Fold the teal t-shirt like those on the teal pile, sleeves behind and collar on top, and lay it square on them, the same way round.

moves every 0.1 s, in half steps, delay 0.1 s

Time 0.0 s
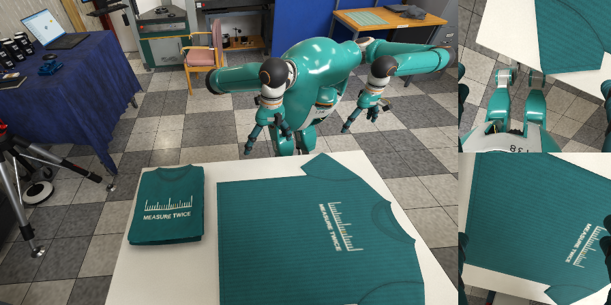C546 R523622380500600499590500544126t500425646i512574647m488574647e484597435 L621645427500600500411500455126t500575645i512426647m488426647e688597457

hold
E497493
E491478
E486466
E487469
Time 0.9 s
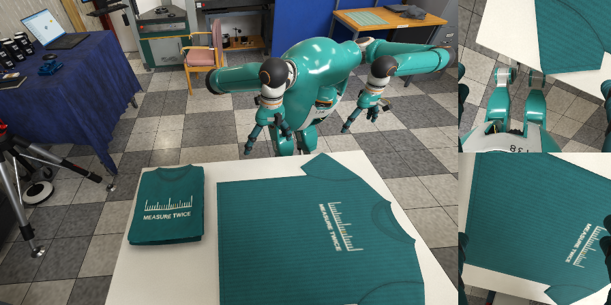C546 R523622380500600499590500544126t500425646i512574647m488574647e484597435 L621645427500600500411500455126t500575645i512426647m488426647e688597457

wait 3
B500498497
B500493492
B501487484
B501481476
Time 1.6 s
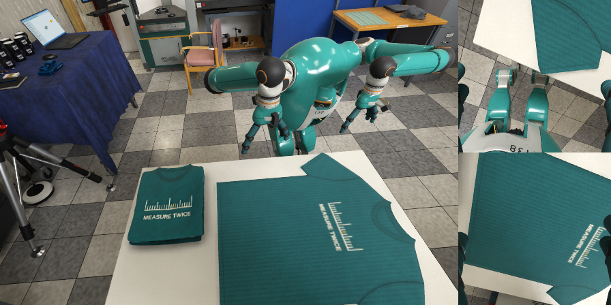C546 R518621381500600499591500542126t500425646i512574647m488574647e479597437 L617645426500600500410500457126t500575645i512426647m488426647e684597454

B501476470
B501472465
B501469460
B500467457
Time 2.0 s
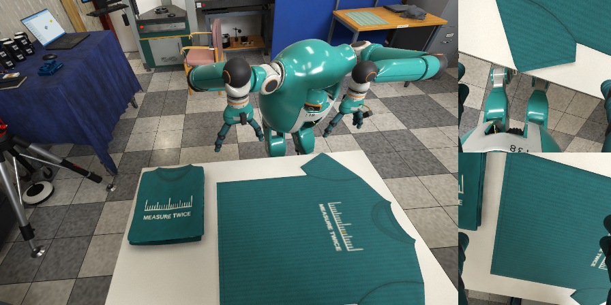C546 R493622384500600499595500532126t500425646i512574647m488574647e461597444 L597645418500600500406500467126t500575645i512426647m488426647e667597439

B500465455
B501464455
B501466457
B501468459
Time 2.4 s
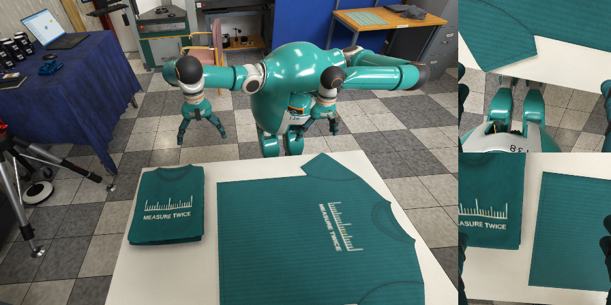C546 R466622392500600499598500521126t500425646i512574647m488574647e444597453 L572645413500600500402500479126t500575645i512426647m488426647e648597427

B500471462
B500474467
B501479473
B501484480
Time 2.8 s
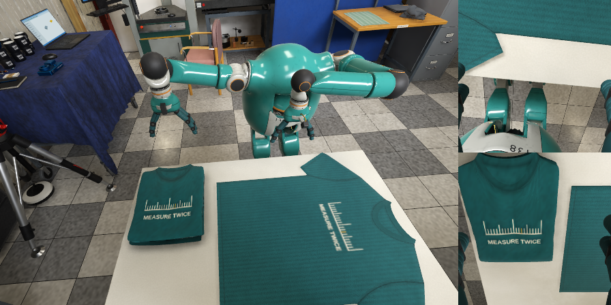C546 R441622401500600499600500510126t500425646i512574647m488574647e426597465 L550645411500600500401500489126t500575645i512426647m488426647e626597416

B500490488
B500496495
hold
hold
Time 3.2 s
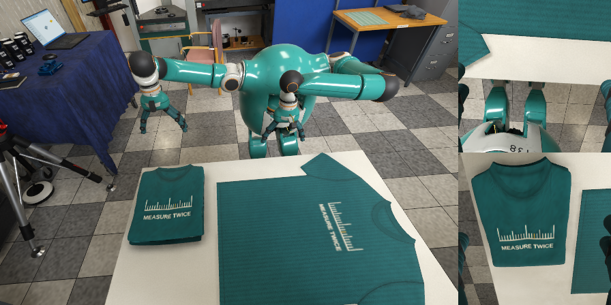C546 R435622405500600499600500507126t500425646i512574647m488574647e419597470 L543645411500600500400500493126t500575645i512426647m488426647e617597413

hold
hold
hold
hold
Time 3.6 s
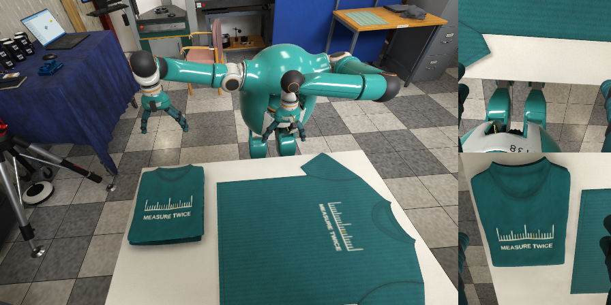C546 R435622404500600499600500507126t500425646i512574647m488574647e420597470 L544645411500600500400500492126t500575645i512426647m488426647e617597413

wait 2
R500502500
R499506499500498500500
R499510496499494499500
R499516493500490497500
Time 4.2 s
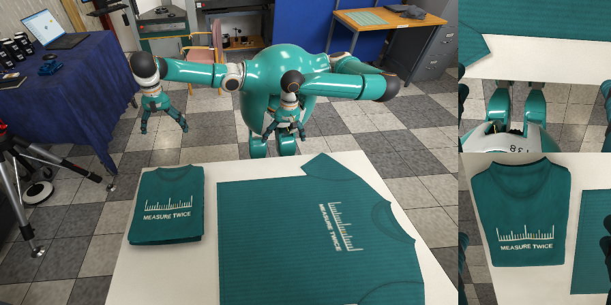C546 R435622404500600499600500508126t500425646i512574647m488574647e419597470 L544645411500600500400500492126t500575645i512426647m488426647e617597413

R501522492500486497500e496516496
R502528490500484497500e495522491
R505534485499480496500e495524491
R508538482499478496500e496522490
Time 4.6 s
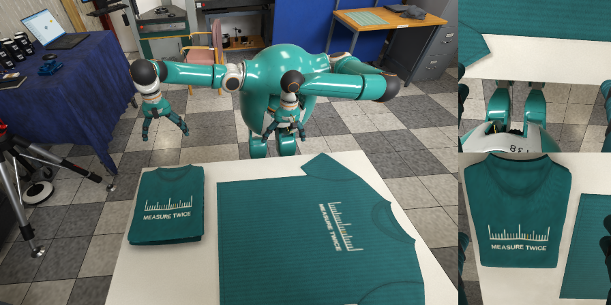C546 R436629402503600499598497521126t500425646i512574647m488574647e418601469 L544645410500600500400500492126t500575645i512426647m488426647e617597413

R512542481499474496500e497528484
R518544476499470496500e498528480
R524548473498466494500e500528476
R530550471498462494500e502530475
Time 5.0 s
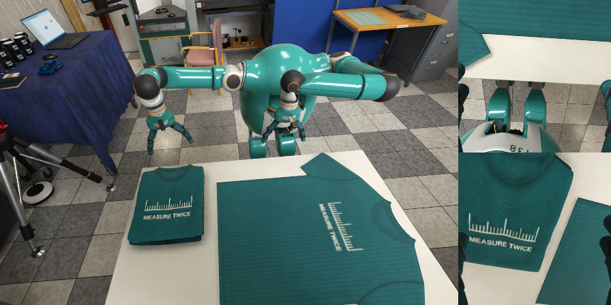C546 R439638397507600500591494542126t500425646i512574647m488574647e418607465 L544645411500600500400500492126t500575645i512426647m488426647e617597413

R539550468499460496500e505526469
R546548467497458497500e508522464
R552544468497456497500e511520464 Le500500500
R556544469497454497500e514518458
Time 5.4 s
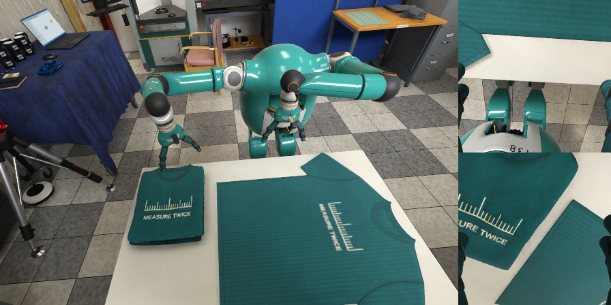C546 R449649390509600501572492568126t500425646i512574647m488574647e420612457 L544645411500600500400500492126t500575645i512426647m488426647e617598413

R559536470496452498500e517508459
R561538473496452501500e518510457
R561532473496454501500e520504459
R560526477497456503500e521498460
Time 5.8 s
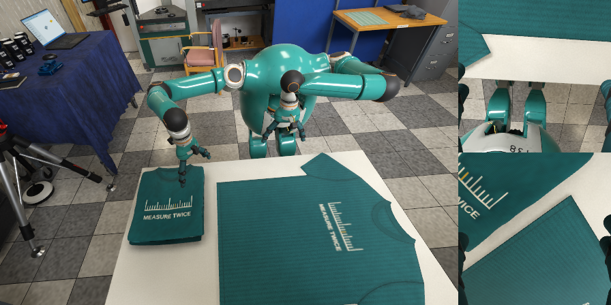C546 R462657383508600502544494590126t500425646i512574647m488574647e424614447 L544645410500600500400500492126t500575645i512426647m488426647e617598413

R557518479496458504500e522494462
R552520483496460504500e522494464
R546516486496464504500e519488473
R539512490498468504500e517486477
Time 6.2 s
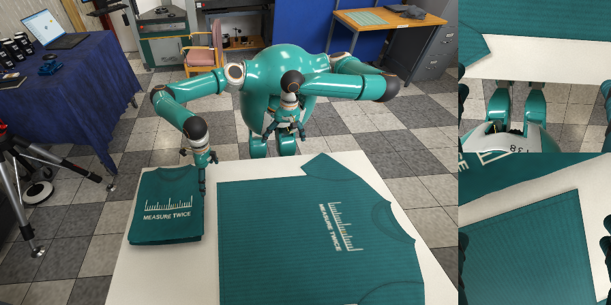C546 R473661379504600501515498599126t500425646i512574647m488574647e428613439 L544645410500600500400500492126t500575645i512426647m488426647e617597413

R533510492498472504500e517490477
R526508493498476504500e514492482
R522504494497482503500e509490489
R514502495499488501500
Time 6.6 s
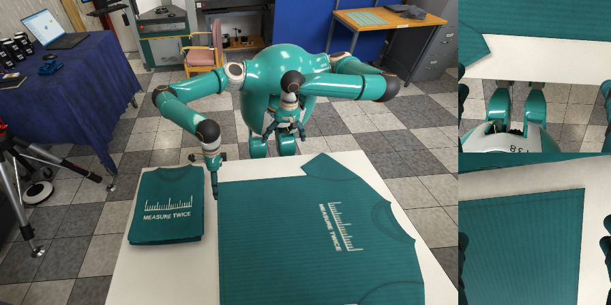C546 R479662377501600500497500600126t500425646i512574647m488574647e432610435 L544645410500600500400500492126t500575645i512426647m488426647e617597413

R507502499500494500500
R501498499500498500500
R500500500
hold
hold
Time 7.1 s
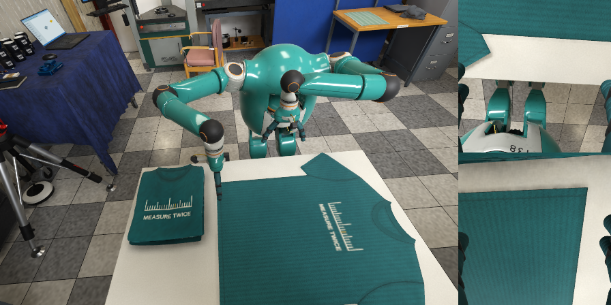C546 R480663377500600500494500600126t500425646i512574647m488574647e432611434 L544645411500600500400500492126t500575645i512426647m488426647e617597413

E502500
E518501
E547503
E581505
E610507
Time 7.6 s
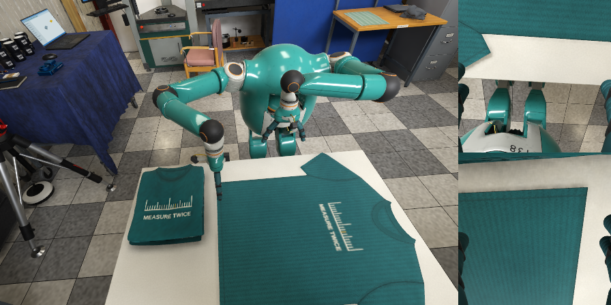C546 R480663377500600500494500600126t500425646i512574647m488574647e432611434 L544645411500600500400500492126t500575645i512426647m488426647e617597413

E624508
E622508
E602506
E568504
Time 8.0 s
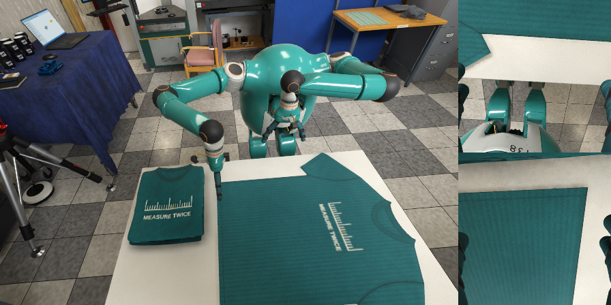C546 R480663377500600500494500600126t500425646i512574647m488574647e432611434 L544645410500600500400500492126t500575645i512426647m488426647e617597413

hold
hold
hold
hold
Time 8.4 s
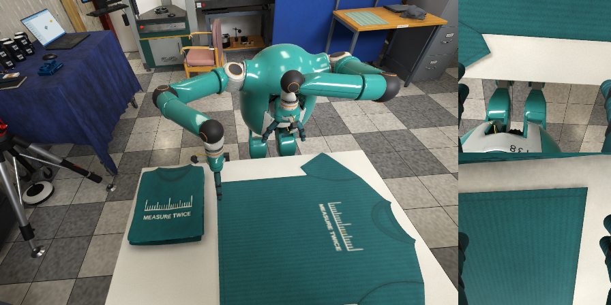C546 R480663377500600500494500600126t500425646i512574647m488574647e432611434 L544645410500600500400500492126t500575645i512426647m488426647e617597413

hold
hold
R500502500t500501500i500499500m500499500 L512506497500494500500t500498500i500502500m500502500
R500506500t500510500i500490500m500490500 L527512492500486500500t500490500i500510500m500510500
R500508500t500512500i500488500m500488500 L537514491500482500500t500488500i500512500m500512500
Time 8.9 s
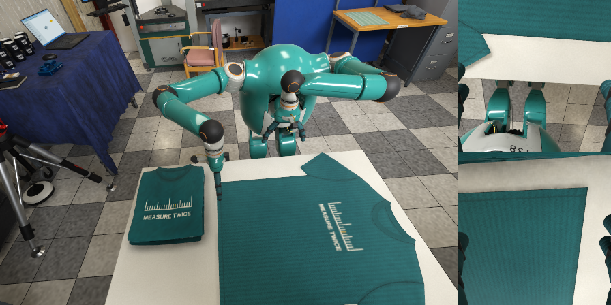C546 R480663377500600500494500600126t500425646i512573647m488573647e432611434 L545645410500600500400500491126t500575646i512427647m488427647e618598413

R500508498t500510499i500489499m500489499 L541516491500482500500t500489500i500511500m500511500
R500510498t500508499i500490499m500490499 L543518489500480500500t500492500i500511500m500511500
R502510500t500506500i500489500m500489500 L545518487500478500500t500494500i500511500m500511500
R502510500t500506500i500488500m500488500 L549520486500476500500t500495500i500511500m500511500
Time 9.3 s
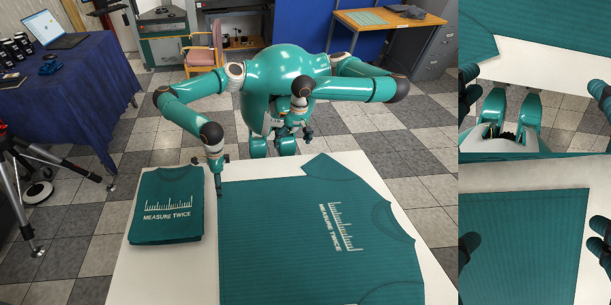C546 R480665377500600500494500600099t500440645i512557646m488557646e432612434 L554649408500600500403500475099t500559646i512443647m488443647e629600414

R500512500t500506500i500488500m500488500 L553522486500474500500t500494500i500511500m500511500
R500514498t500507500i500488500m500488500 L555524486500474500500t500493500i500511500m500511500
R500512498t500508500i500488500m500488500 L557522484500472498500t500492500i500511500m500511500
R502512500t500509500i500489500m500489500 L561524485502470498500t500491500i500512500m500512500
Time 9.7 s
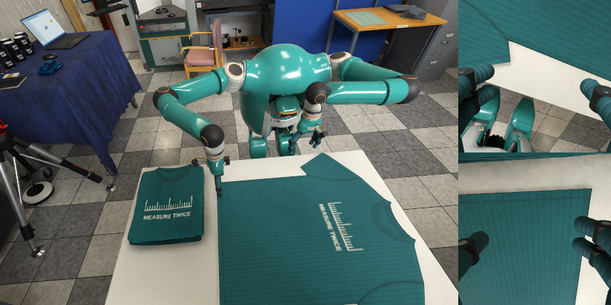C546 R480668377500600500494500600077t500448646i512542647m488542647e432613434 L566654404499600499410499456078t500552646i512457647m488457647e641603416

R502514500t500509500i500495500m500495500 L561524485500470500500t500491500i500505500m500505500
R500514498t500509500i500496500m500496500 L563526483500470500500t500491500i500505500m500505500
R500512498t500509500 L563526483500470500500t500491500
R500514500t500503500i500496500m500496500 L565528483500468500500t500498499i500504499m500504499
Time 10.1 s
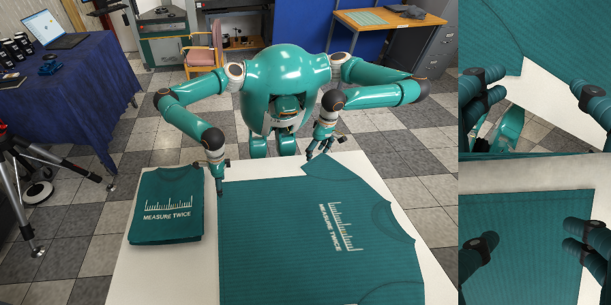C546 R481670377500600500494500600060t500458646i512535647m488535647e432613434 L578659401500600500421500439061t500542646i512465647m488465647e650605420

R500514500t500512498i500489498m500489498 L565528483500468498500t500488498i500511498m500511498
R500514500t500502500i500499500m500499500 L565526483500468498500t500498500i500502500m500502500e546504530
R500514498t500502500i500503500m500503500 L565526483500470500500t500489498i500505499m500505499e544502531
R500514498 L565526483500470500500t500501501i500495501m500495501
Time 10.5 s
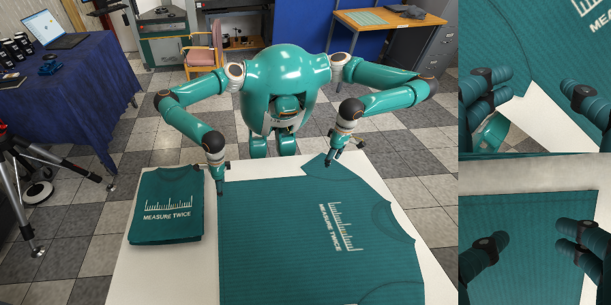C546 R481674376500600500494500600045t500466645i512529646m488529646e432615434 L594666397500600500440500420045t500533645i512472646m488472646e663608428

R502514498 L563526483500468500500
R500514500 L563526483500468500500t500504501
R500514500 L561526483500470500500
R500514500 L561524485500472498500
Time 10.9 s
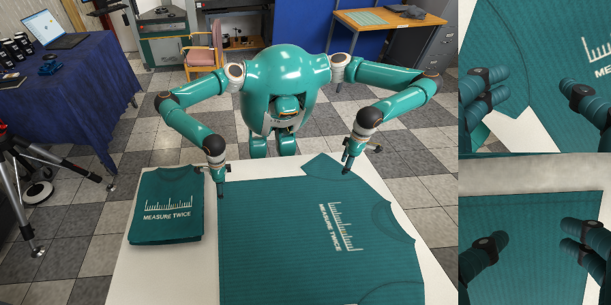C546 R481677376500600500494500600049t500466645i512533646m488533646e433616433 L608671393499600500460500408049t500534646i512468647m488468647e671610435

R500514498 L559524484500472498500
R500512498 L555524484500472500500
R502510498 L553522486500474500500
R502510500 L551522488500476500500
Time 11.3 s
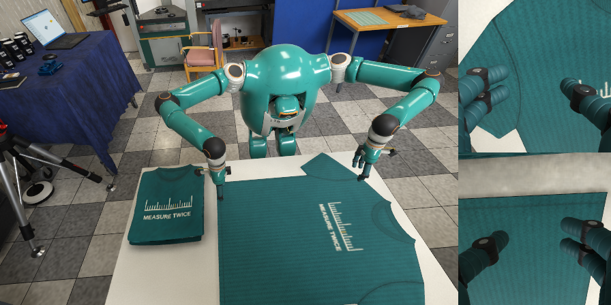C546 R481679376500600500494500600049t500466645i512533646m488533646e433617433 L619676390500600500478500402049t500534646i512467647m488467647e675611439

R500510500 L549520488498478500500
R500510500 L543518489498478498500
R500510500 L541516489500480498500
R500508500 L537516491500482500500
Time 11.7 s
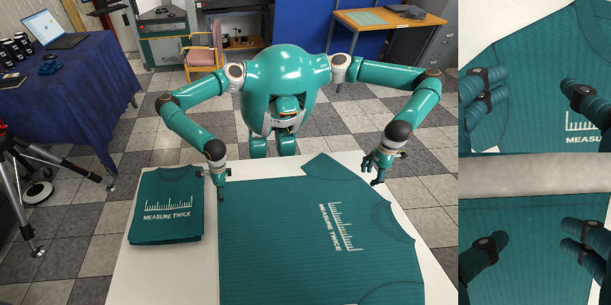C546 R481682376500600500494500600049t500466645i512533646m488533646e433619433 L631681387500600500498500400049t500534646i512467647m488467647e679613443

R500506498 L531512492500486500500e505496508
L518506495500492500500
hold
hold
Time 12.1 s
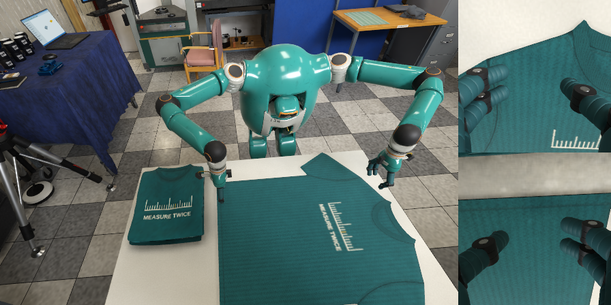C546 R481683375500600500494500600049t500466645i512533646m488533646e433619433 L636683386500600500506500400049t500534646i512467647m488467647e680612444

hold
R500512500 L498512500
R502524500 L496524500
R502532500 L494534498
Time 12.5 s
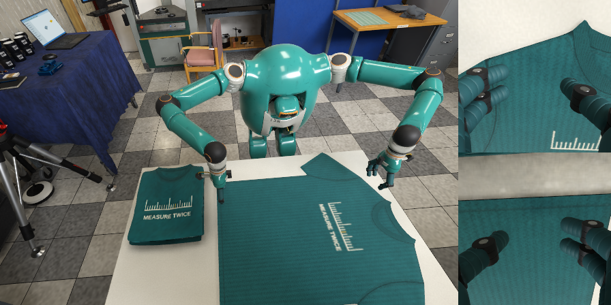C546 R481685376500600500494500600049t500466645i512533646m488533646e433620432 L636685386500600500506500400049t500534646i512467647m488467647e679613444

R502536498 L494536498
R504540500 L494538498
R504538500 L496538498
R502532498 L494532498
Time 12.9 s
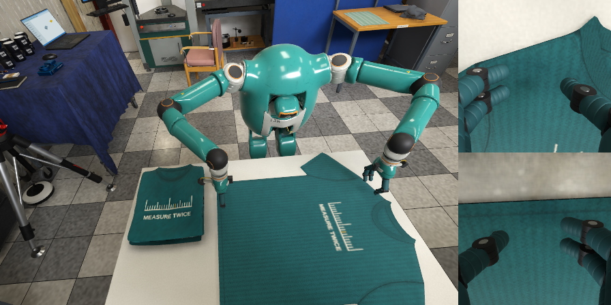C546 R482693375500600500494500600049t500466645i512533646m488533646e434624432 L635693385500600500506500400049t500534646i512467647m488467647e678618442

R502528498 L494528500
R500520500 L498520500
R500514502 L500514500
R500506500 L500506500
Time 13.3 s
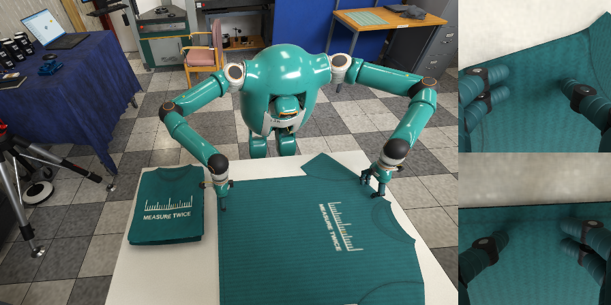C546 R482698375500600500494500600049t500466645i512533646m488533646e435626431 L634698385500600500506500400049t500534646i512467647m488467647e678620441

R500502500e500492498
Re500492500
hold
hold
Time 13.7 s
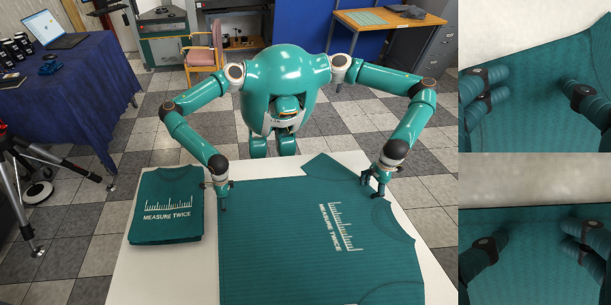C546 R482698375500600500494500600049t500466645i512533646m488533646e435625431 L634698385500600500506500400049t500534646i512467647m488467647e678620441

hold
hold
R500502500 L500502500
R500506500 L500506500
R500510500 L500510500
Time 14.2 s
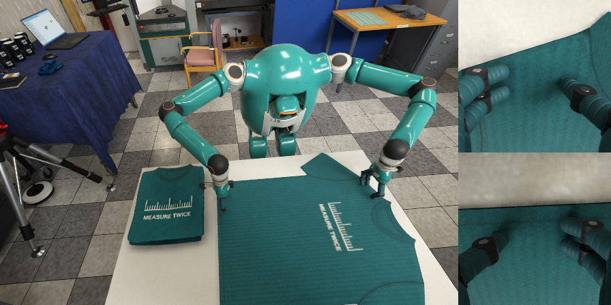C546 R482699375500600500494500600049t500466645i512533646m488533646e435626431 L634699385500600500506500400049t500534646i512467647m488467647e678620441

R500508500 L500510500
R500508500
hold
Ri500501501m500501501
hold
Rt500503501i500497501m500497501 Lt500496500i500504500m500504500
R500506500t500504500i500495500m500495500 L500506500t500495500i500505500m500505500
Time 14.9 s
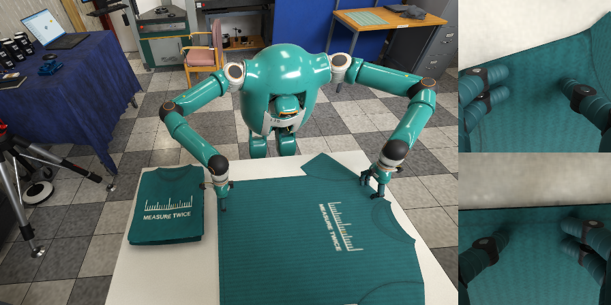C546 R482699375500600500494500600049t500466645i512533646m488533646e435626431 L634699385500600500506500400049t500534645i512467647m488467646e677620441

Rt500505500 Lt500495500i500505500
Rt500505500i500495500m500495500 L500504502t500495500i500505500m500505500
Rt500505500i500495500m500495500 Lt500495500i500505500m500505500
Rt500505500m500495500 Lt500495500i500505500m500505500
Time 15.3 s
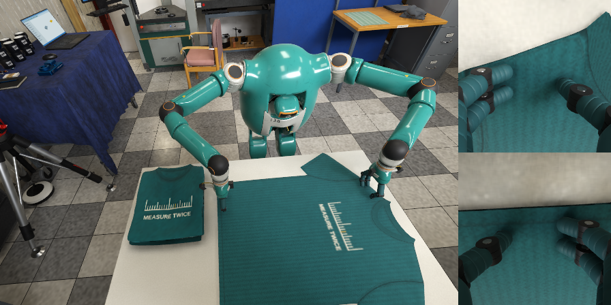C546 R482699375500600500494500600040t500471645i512528646m488528646e435626431 L634699385500600500506500400039t500529646i512473647m488472646e677620441

Rt500505500i500496500m500495500 L502504500t500495500i500505500m500505500
Rt500505500i500496500m500495500 Lt500495500i500505500m500505500
Rt500505500i500496500m500496500 Lt500495500i500505500m500504500
Rt500505500i500496500m500496500 Lt500495500i500505500m500504500
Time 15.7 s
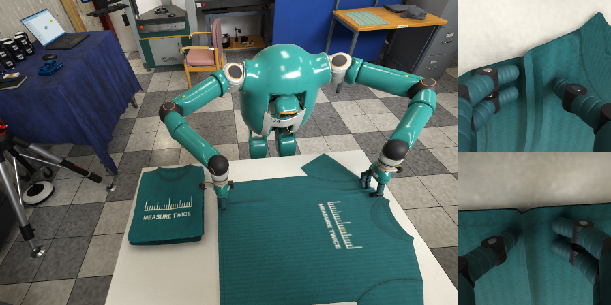C546 R482699375500600500494500600031t500475645i512524646m488523646e435626431 L634699385500600500506500400030t500524646i512478647m488477646e677620441

Rt500505500i500496500m500496500 Lt500495500i500505500m500504500
Rt500505500i500496500m500496500 Lt500495500i500505500m500504500
Rt500505500i500496500m500496500 Lt500495500i500505500m500504500
Rt500505500i500496500m500496500 Lt500495500i500505500m500504500
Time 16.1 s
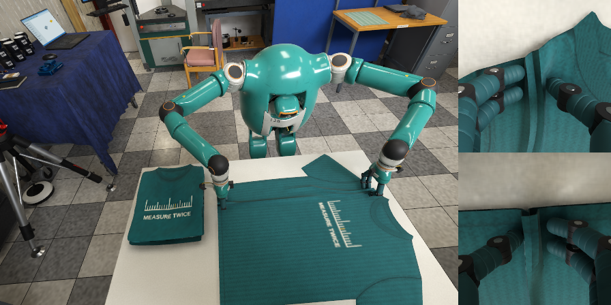C546 R482699375500600500494500600021t500481645i512519646m488519646e435626431 L634699385500600500506500400020t500519646i512483647m488482646e677620441

Rt500504500m500496500 Lt500495500i500505500m500504500
Rt500504500i500496500m500496500 Lt500495500i500506500m500504500
Rt500504500m500496500 Lt500495500i500506500m500504500
Rt500504500i500497500m500496500 Lt500495500i500506500m500505500
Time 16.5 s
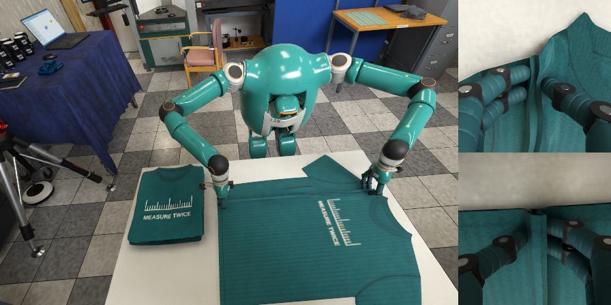C546 R482699375500600500494500600012t500486645i512515646m488515646e435626431 L634699385500600500506500400009t500514646i512488647m488486646e677620441

Rt500504500i500497500m500496500 Lt500494500i500506500m500505500
Rt500504500i500497500m500496500 Lt500494499i500507499m500505500
R500506502t500505500i500497501m500496500 Lt500499499i500508499m500506500
Rt500505500i500497501m500496500 Li500503499m500506500
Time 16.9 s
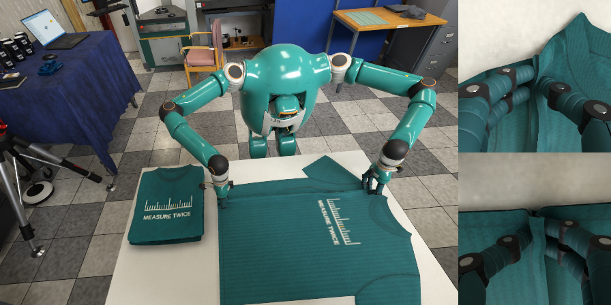C546 R482699375500600500494500600005t500489645i512512646m488511646e435626431 L634699385500600500506500400003t500511647i512492648m488489647e677620441

Rt500505500i500496500m500496500 Lm500507499
Rt500500499i500495500m500495500 Lm500508499
Rt500500499i500495500m500495500 Lm500508499
Ri500494500m500494500 Lt500487494i500511495m500510495
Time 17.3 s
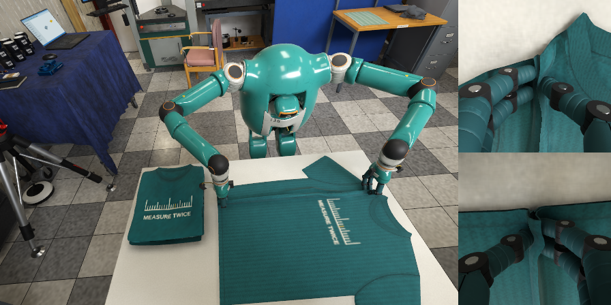C546 R482699375500600500494500600000t500491646i512508647m488508647e435626431 L634699385500600500506500400002t500513646i512493648m488494648e677620441

Ri500494500m500494500 Lt500475487i500521490m500518490
Ri500494499m500494499 Lt500467480i500527485m500524485
Rt500509496i500494497m500493497
R498508500t500522489i500485492m500485492
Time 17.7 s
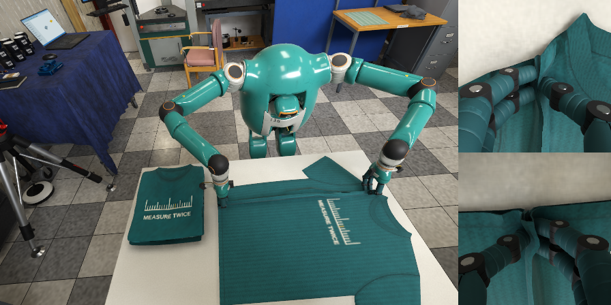C546 R482699375500600500494500600000t500488646i512504647m488504648e435626431 L634699385500600500506500400000t500512646i512495647m488495647e677620441

Rt500531481i500478487m500477486
Rt500532480i500477486m500476485
Rm500477486
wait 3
R498496500 L502496500
R498484500 L502486500
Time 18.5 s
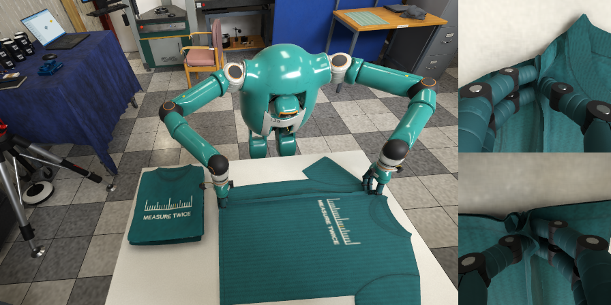C546 R482699375500600500494500600000t500491645i512503646m488503646e435626431 L634699385500600500506500400000t500512646i512495647m488495647e677620441

R498472494 L502474494
R499462488 L503464488
R502456480 L504456480
R502452474 L502450474
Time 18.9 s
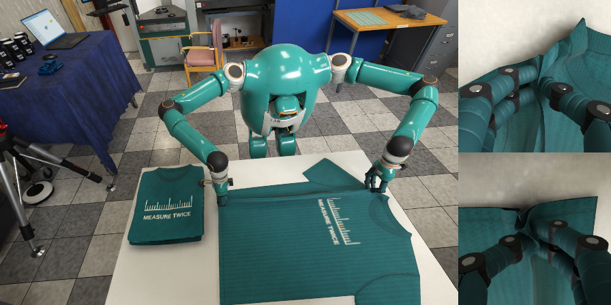C546 R482691373500600500494500600000t500491645i512503646m488503646e435623430 L635691382500600500506500400000t500512646i512495647m488496647e677617441

R500448470 L502448470
R500450470 L504452470
R499470482 L501470482
L500490494
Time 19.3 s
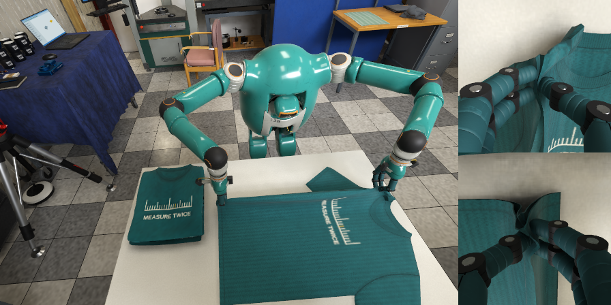C546 R482681367500600500494500600000t500491645i512503646m488503646e438620428 L635681377500600500506500400000t500512646i512495647m488496647e675614439

R500500500
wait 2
R500502500
L502502500
R500504500
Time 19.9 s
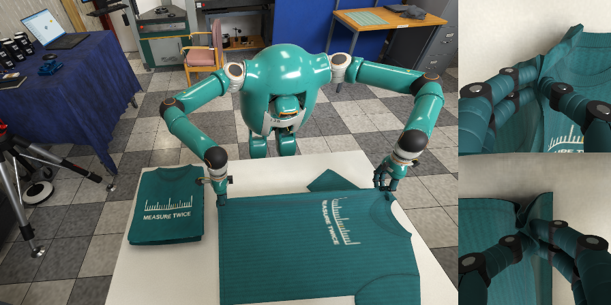C546 R482681367500600500494500600000t500491645i512503646m488503646e438620427 L635681377500600500506500400000t500512646i512495647m488496647e675614439

hold
hold
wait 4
R499488492 L501488492
R499474482 L501474482
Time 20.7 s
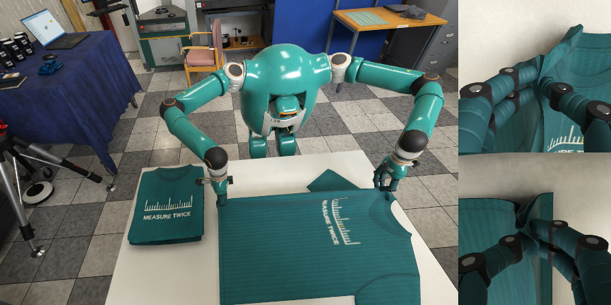C546 R482681367500600500494500600000t500491645i512503646m488503646e438620427 L635681377500600500506500400000t500512646i512495647m488496647e675614439

R502464476 L502466476
R502462474 L502462474
R502456470 L502456470
R502452468 L503452466
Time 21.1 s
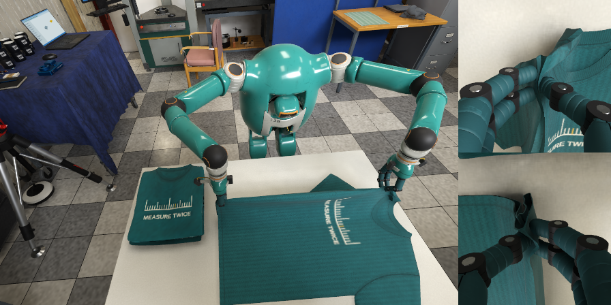C546 R483673362501600500494500600000t500491645i512503646m488503646e442617424 L636673371500600500506500400000t500512646i512495647m488496647e672611435

R503448466 L503448464
R503448464500500502500 L503446464500500498500
R501446462 L503446464
R503444462 L503446464
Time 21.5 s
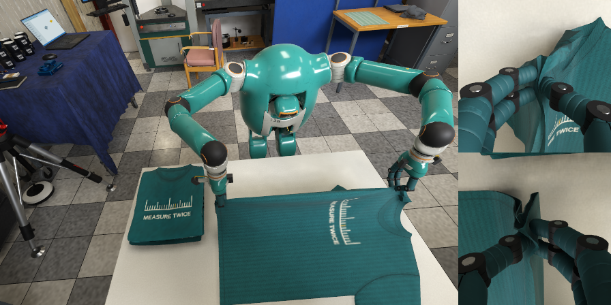C546 R483662354500600501494499600000t500491645i512503646m488503646e449613418 L636662364500600500506500400000t500512646i512495647m488496647e666608430

R503444462 L503446462
R503446464 L503446462
R501450466 L503448464
R501452466 L504450468
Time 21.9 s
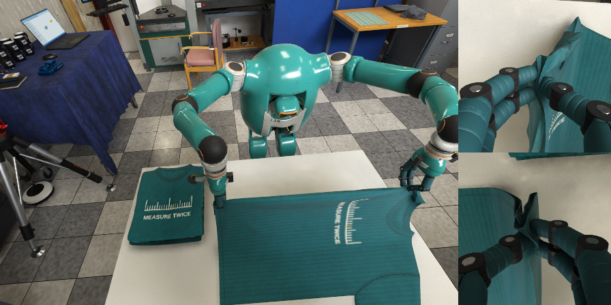C546 R484650346500600501494499600000t500491645i512503646m488503646e458608413 L637650356500600500506500400000t500512646i512495647m488496647e657603425

R502454468 L504454470
R502458472498500502500 L502458472
R502464476 L502464476
R502472480 L502470480
